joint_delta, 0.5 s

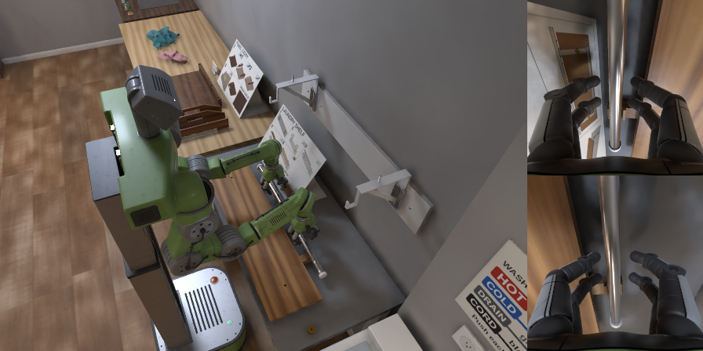R joints -7 -23 79 48 42 -122 50, 500 -146 863, 10 0 -100, 100 -1 10, 41, tips 19 -28 147, 18 29 146, -18 29 147, -18 -29 147. L joints -8 -24 79 49 42 -123 50, 498 141 864, 10 0 -100, -100 1 -10, 42, tips 19 29 146, 18 -29 146, -18 -29 147, -18 29 147. Torso joints 706. Base. Camera 18 -852 2144, 27 62 -74, 92 -39 0

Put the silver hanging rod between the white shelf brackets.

R502510464500478541471481t500508500i500490500m500490500r500510500 L499511465497476541482482t500490500i500508500m500510500r500490500 B500500500
